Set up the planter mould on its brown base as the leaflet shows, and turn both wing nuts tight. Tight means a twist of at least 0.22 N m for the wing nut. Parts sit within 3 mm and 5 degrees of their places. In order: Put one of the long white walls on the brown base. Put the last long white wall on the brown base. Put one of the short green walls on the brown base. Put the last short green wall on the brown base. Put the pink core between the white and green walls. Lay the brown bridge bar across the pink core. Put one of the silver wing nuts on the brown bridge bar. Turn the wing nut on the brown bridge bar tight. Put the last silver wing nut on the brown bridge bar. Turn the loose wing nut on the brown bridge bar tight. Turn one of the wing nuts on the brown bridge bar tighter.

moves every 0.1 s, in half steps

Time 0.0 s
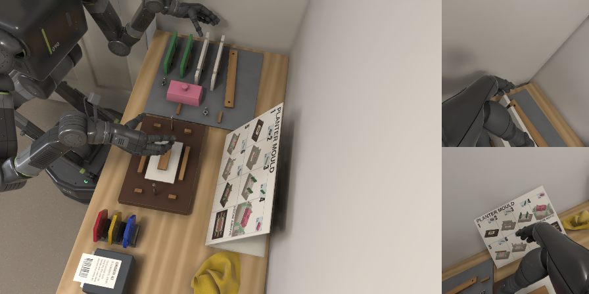C560 R479717388560548564574497433096t515488623i521606624m504606625r487607622l472604602e371745360 L517743521571547447447486416096t515512623i521394624m504394625r487393622l472396602e427784534

R500498503 L499498501
B501495499
B503483497
L500498497 B505469495
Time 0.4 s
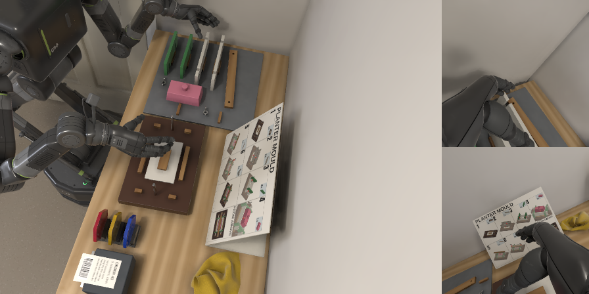C560 R478717385560549563574497433096t515488623i521606624m504606625r487607622l472604602e370745357 L516744517570547447446486417096t515512623i521394624m504394625r487393622l472396602e427784531

B507458493
B508454491
B508457492
B506466494
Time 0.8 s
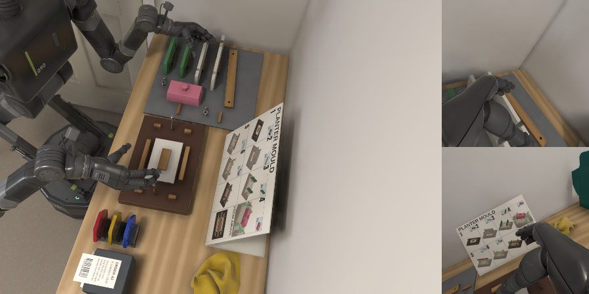C560 R470718360562548563572497431096t515488623i521606624m504606625r487607622l472604602e363745339 L512743492569548446444487418096t515512623i521394624m504394625r487393622l472396602e423784511

B503481497
R502494514
hold
hold
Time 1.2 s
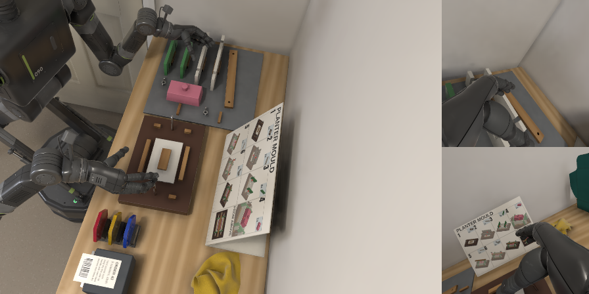C560 R470717360562548562572497431096t515488623i521606624m504606625r487607622l472604602e362745334 L512744491569547445444486418096t515512623i521394624m504394625r487393622l472396602e422784507

hold
hold
hold
hold
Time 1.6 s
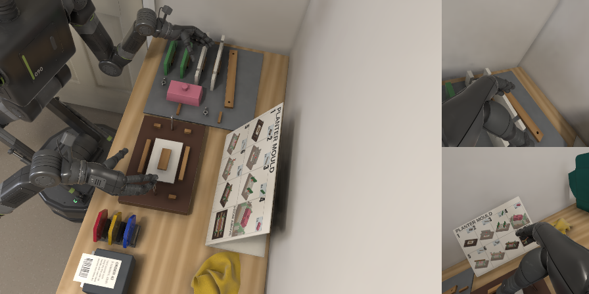C560 R469717358562548562572497431096t515488623i521606624m504606625r487607622l472604602e361745334 L512743490569548445444487418096t515512623i521394624m504394625r487393622l472396602e422784506

hold
R500496503 L500498503
R499488501e492480494 L499488501e505488531
R499472501e485454490 L499474501e509470563
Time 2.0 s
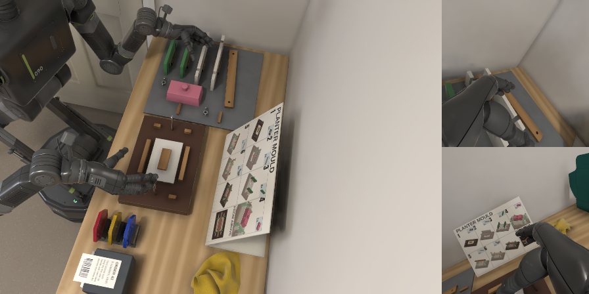C560 R469716358562548562572497431096t515488623i521606624m504606625r487607622l472604602e361744334 L512742490569547445444487418096t515512623i521394624m504394625r487393622l472396602e423783508

R497456503e482434490 L498458504e509452563
R498446504e486428491 L498448504e508446531
R499440501e490426493 L499440501e507444507
R500442500e490430495 L500444500e503446500
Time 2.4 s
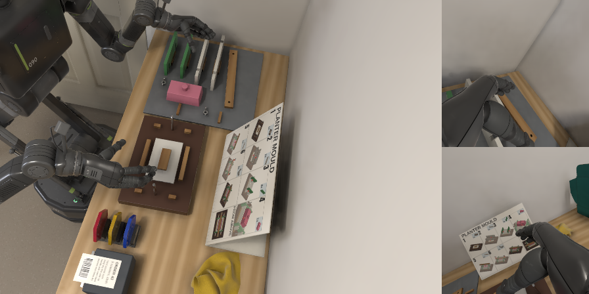C560 R469705359562548562572497431096t515488623i521606624m504606625r487607622l472604602e358730332 L511731490569547445444486418096t515512623i521394624m504394625r487393622l472396602e425773516

R500452500e490440498 L501452499e496452501
R501456501e492444500 L501456501e493454501
R501456501e492446500 L501456501e493454501
R501454501e493442498 L500454503e496452501
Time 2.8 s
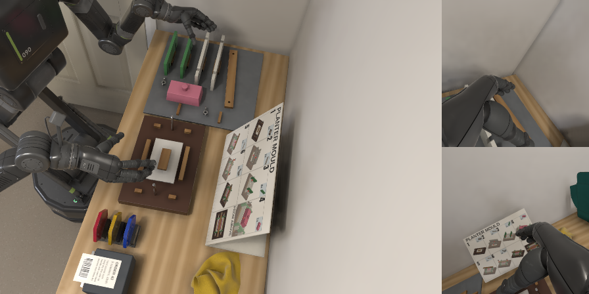C560 R469696359562548562572497431096t515488623i521606624m504606625r487607622l472604602e356718331 L512722490569547445444487418096t515512623i521394624m504394625r487393622l472396602e424763516

R500454500e492442497 L500454500e496454501
R500460500e490446498 L500462500e490456501
R500476500e489456500 L500476500e484466504
Re490476498
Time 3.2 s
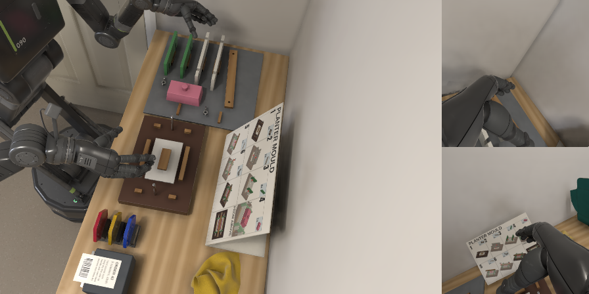C560 R469690358562548562572497431096t515488623i521606624m504606625r487607622l472604602e355707331 L512716490569548445444486418096t515512623i521394624m504394625r487393622l472396602e423754516

R500498503
hold
L500496503
hold
hold
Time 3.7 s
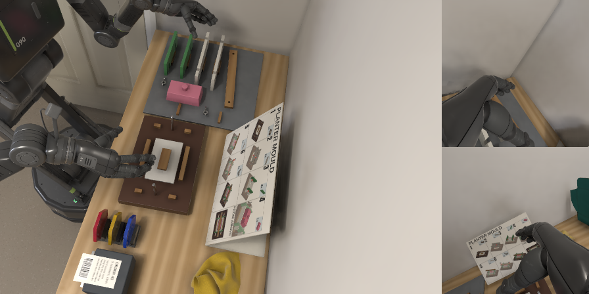C560 R469690358562548562572497431096t515488623i521606624m504606625r487607622l472604602e354706331 L512716490569548445444486418096t515512623i521394624m504394625r487393622l472396602e422753517

B501495499
B504484497
B506472495
B509461493
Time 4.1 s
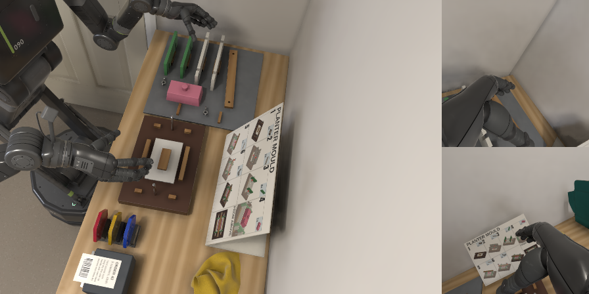C560 R468689353562549561571497430096t515488623i521606624m504606625r487607622l472604602e352706324 L511716484568547444443486419096t515512623i521394624m504394625r487393622l472396602e421753510

B511453492
B512447491
B512446490
B512447490
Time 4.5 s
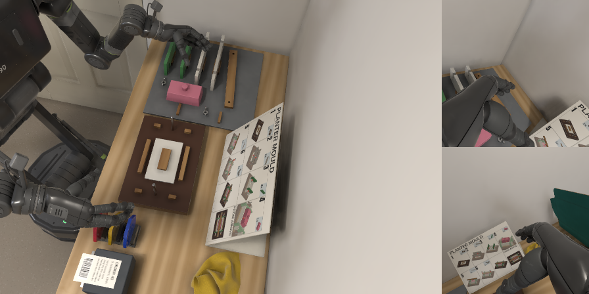C560 R459690325564548560569497428096t515488623i521606624m504606625r487607622l472604602e343706302 L506716455567548443441487420096t515512623i521394624m504394625r487393622l472396602e418753486

B510453491
B509460493
B507470495
B504481497
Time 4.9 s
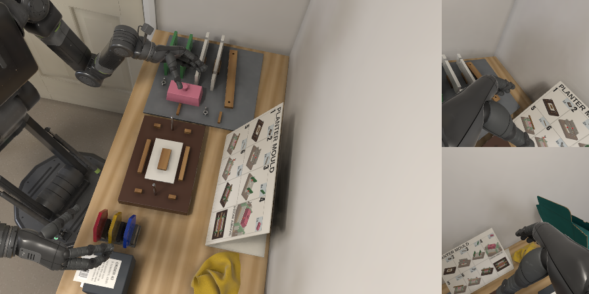C560 R452690305565548559568497427096t515488623i521606624m504606625r487607622l472604602e336706285 L502715434566548441439487422096t515512623i521394624m504394625r487393622l472396602e414753467

hold
hold
hold
hold
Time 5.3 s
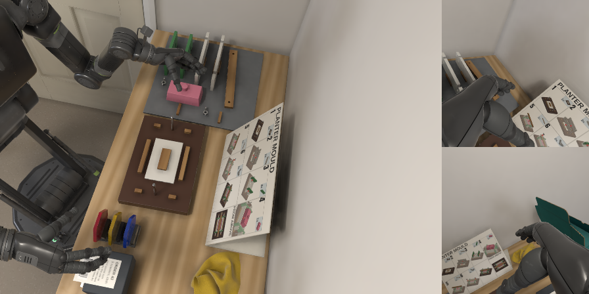C560 R452689305565548558568497427096t515488623i521606624m504606625r487607622l472604602e336706284 L502716434565547441439486422096t515512623i521394624m504394625r487393622l472396602e414753465

hold
hold
hold
hold
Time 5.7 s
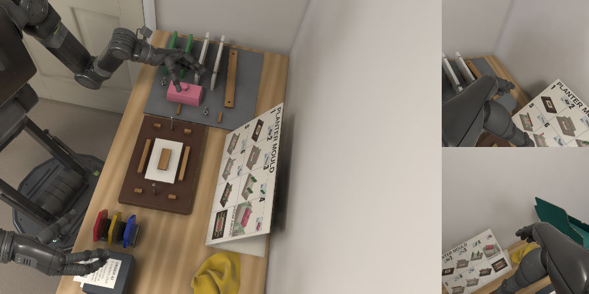C560 R452690304566548558568497426096t515488623i521606624m504606625r487607622l472604602e335706283 L502716432565548441439487422096t515512623i521394624m504394625r487393622l472396602e414753465

hold
hold
Lr500504501
Li501500500m501500500r500524499l501512505
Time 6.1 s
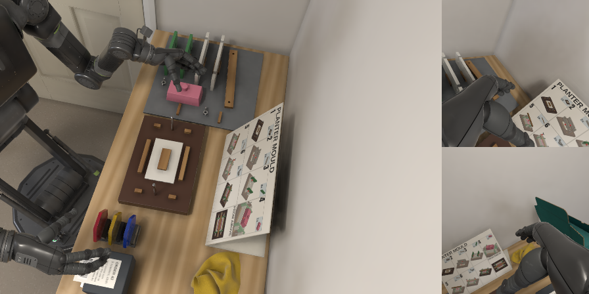C560 R452690304566548558568497426096t515488623i521606624m504606625r487607622l472604602e335706283 L502716433565547441439486422096t515512623i521394624m504394625r487394622l472396602e414753465

Li502500500m502500500r501557481l504543504
Li502500500r502559455l507562480
Lr503537450l505549456
Lr501511468l503521457
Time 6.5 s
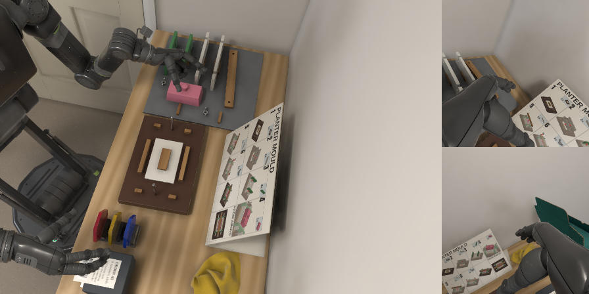C560 R452690304566548558568497426096t515488623i521606624m504606625r487607622l472604602e335706283 L502716433565548441439486422096t515512623i523394624m506394625r489460581l478460584e414753465

Lr501501489l500501476
Lr500500497l500499493
L503500503t500497501i500507501m500504500r500499496l500499497
L510500507503504503500t500491501i500512501m500509500
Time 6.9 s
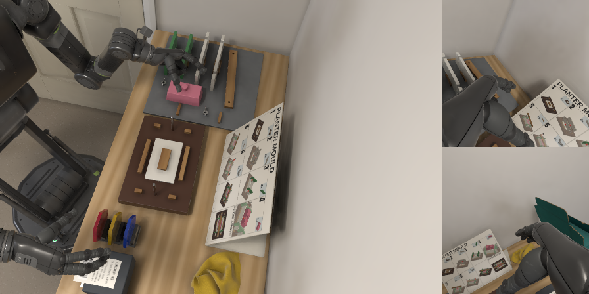C560 R452690304566548558568497426096t515488623i521606624m504606625r487607622l472604602e335706283 L502716433565547441439486422096t515512623i523397625m506395625r490460568l478461560e414753465

L519504515505508506500t500489501i501514500m500512500
L539508527511512509500t500489500i501512500m500512500l501500500
L554512537517518515500t500488500i500512500m500512500
L568514546521522519500t500487500i500513500m500512500
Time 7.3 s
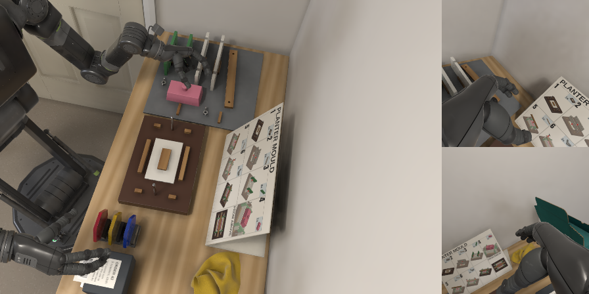C560 R452690304566548558568497426096t515488623i521606624m504606625r487607622l472604602e335706283 L509718437557556440434488426071t515497624i524414625m506410625r490460566l479461560e420750470

L575518550522526520500t500486500i500512500m500512500
L573522552523526519500t500488500i500512500m500512500
L569522553525528518500t500490500i500505500m500512500e553448557
L562520554526526516500t500491500i500505500m500507500
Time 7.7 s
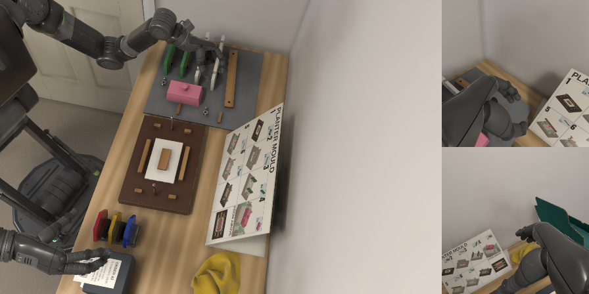C560 R452690304566548558568497426096t515488623i521606624m504606625r487607622l472604602e335706283 L523723447537572441423489437040t515482624i524428625m506426625r490460566l479461560e432741480

L558522556529526516500t500497500i500503500m500505500
L549524552528526515500t500497500m501503500
L542524554529528514500t500499500m500501500
L532524555529526511500t500492498i499504499m500504498r500500498l500500499
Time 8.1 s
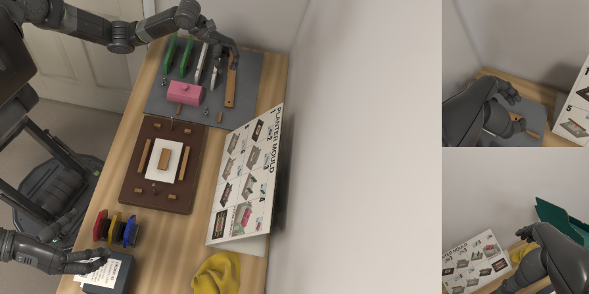C560 R452690304566548558568497426096t515488623i521606624m504606625r487607622l472604602e335706283 L533729458518586452413491451031t515477624i524431625m506431625r490460566l479461560e440730489

L524526554529526511500t500498500i500501500m500501500r500500499l500501500
L515528554531526509500t500496500i500502500m500503500
L508528555531526507500t500503501i500498501m500499501r500500501l500500501
L498528557531526507500t500501500i500499500
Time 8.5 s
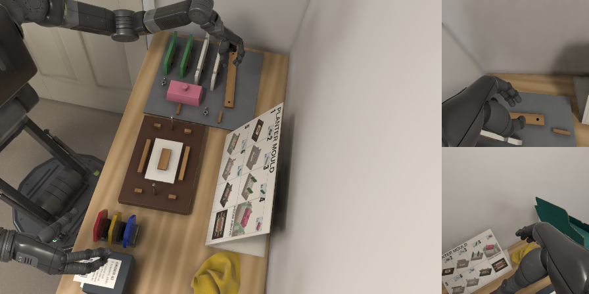C560 R452690304565548558568497426096t515488623i521606624m504606625r487607622l472604602e335706283 L536735470504595469406493466025t515473624i523433625m506433625r490460566l479461560e443723495

L488528558531526504500
L478530559531528504500
L470532561532528502500
L463532560533526500500
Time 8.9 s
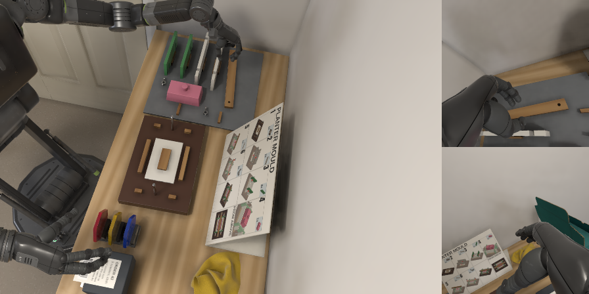C560 R452690304565548558568497426096t515488623i521606624m504606625r487607622l472604602e335706283 L533742483497599490401495484028t515475624i523432625m506432625r490460566l478461560e439721503

L457532560533526500500
L451534562531526498500
L449536562530526497500
L442538560531526495500
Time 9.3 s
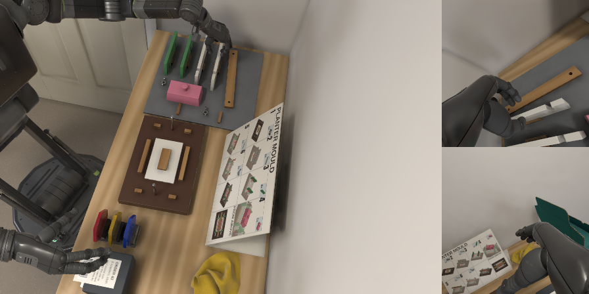C560 R452690304565548558568497426096t515488623i521606624m504606625r487607622l472604602e335706283 L524749496499599512400499501028t515475624i523432625m506432625r490460566l478461560e428721513

L442538558530526494500
L450538549524522496500
L461536537518516499500
L477528522513508499500
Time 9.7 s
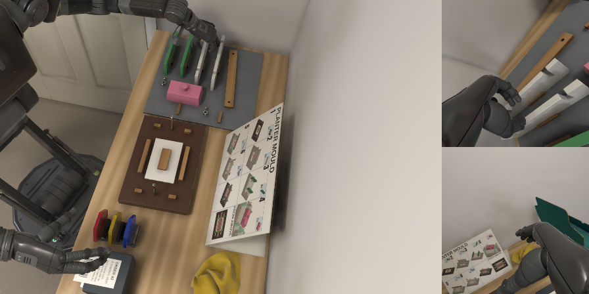C560 R452689305566548558568497426096t515488623i521606624m504606625r487607622l472604602e335706283 L514757507505596529401500517028t515475624i523432625m506432625r490460566l478461560e415722521

L488520511507504499500
hold
hold
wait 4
L499496496
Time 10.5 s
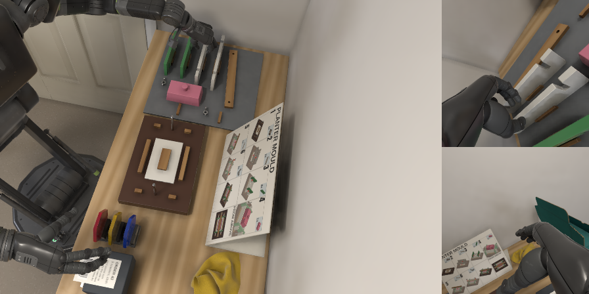C560 R452690304566548558568497426096t515488623i521606624m504606625r487607622l472604602e335706283 L513760509506595532402500518028t515475624i523432625m506432625r490460566l478461560e412722521

hold
hold
hold
L499504499
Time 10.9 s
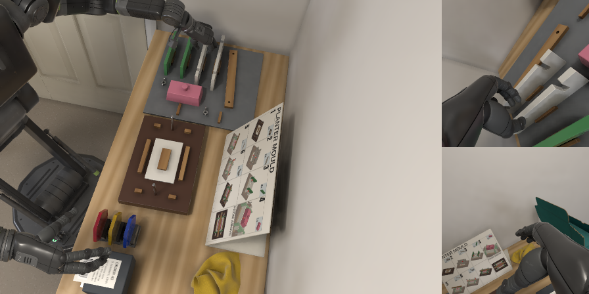C560 R452690304566548558568497426096t515488623i521606624m504606625r487607622l472604602e335706283 L513759508506595532402500518028t515475624i523432625m506432625r490460566l478461560e412723521

L499510499
L499522499
L500528497
L500534497
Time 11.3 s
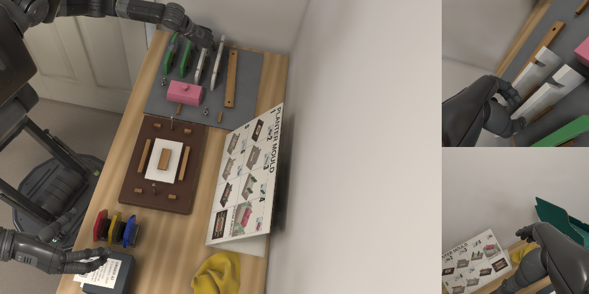C560 R452690304566548558568497426096t515488623i521606624m504606625r487607622l472604602e335706283 L512764508506595532402500518028t515475624i523432625m506432625r490460566l478461560e412724520

L500532497
L499526499
L499516499
hold
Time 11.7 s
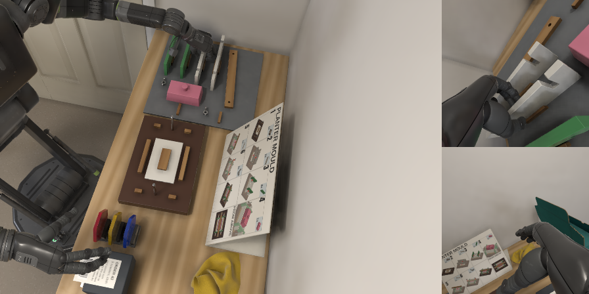C560 R452690304566548558568497426096t515488623i521606624m504606625r487607622l472604602e335706283 L512769508506595532402500518028t515475624i523432625m506432625r490460566l478461560e411726519

hold
hold
Lt500496500i500504500m500505500
hold
Lt500496500i500504500m500505500
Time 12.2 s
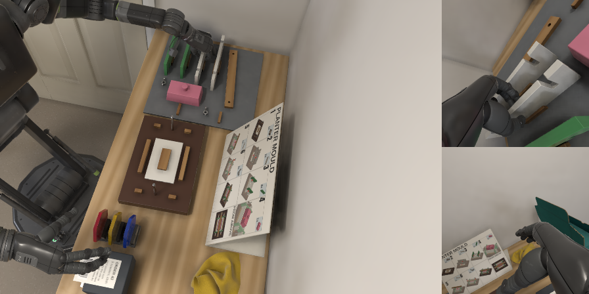C560 R452690304566548558568497426096t515488623i521606624m504606625r487607622l472604602e335706283 L512769508506595532402500518021t515471624i523436625m506436625r490460566l478461560e411726519

Lt500496500i500504500m500505500
Li500504500m500505500
Lt500497500i500505500m500505500
Lt500497500i500505500m500504500
